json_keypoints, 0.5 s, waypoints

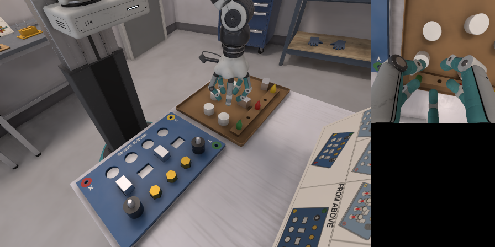R 609 139 108, 0 -1 -100, 66 75 -1, 50, tips 0 -33 147, 32 -10 147, 20 27 146, -19 27 146, -31 -10 147. Camera 874 -326 513, -51 48 -71, 74 67 -8
{"arm": {"points": [608.7, 139.8, 227.8, 585.8, 112.4, 108.0, 632.2, 165.0, 107.6], "thumb": [0.0, -33.2, 147.0], "index": [31.7, -10.2, 146.6], "middle": [19.6, 26.7, 146.4], "ring": [-18.9, 26.8, 146.2], "little": [-31.5, -10.2, 146.7]}}

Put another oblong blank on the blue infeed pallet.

{"arm": {"points": [619.8, 226.8, 204.9, 612.1, 191.8, 85.1, 627.6, 260.7, 84.8], "thumb": [0.0, -33.6, 146.7], "index": [31.6, -10.2, 146.6], "middle": [19.7, 27.5, 146.6], "ring": [-19.1, 27.5, 146.4], "little": [-31.4, -10.2, 146.8]}}
